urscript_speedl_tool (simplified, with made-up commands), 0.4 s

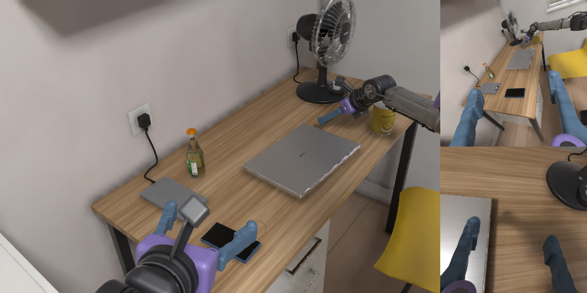R 319 677 1145, -39 71 59, 84 0 55, 100. L -47 389 395, 31 29 91, 94 8 -34, 100. Camera 743, -5 56 83, 100 8 0

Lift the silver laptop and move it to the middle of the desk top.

right: speedl(in_tool([-0.010, -0.003, 0.008, 0.00, 0.00, 0.00]), a=5)
right: rq_move(102)
left: speedl(in_tool([0.000, 0.000, 0.000, 0.00, 0.00, 0.00]), a=5)
left: rq_move(0)
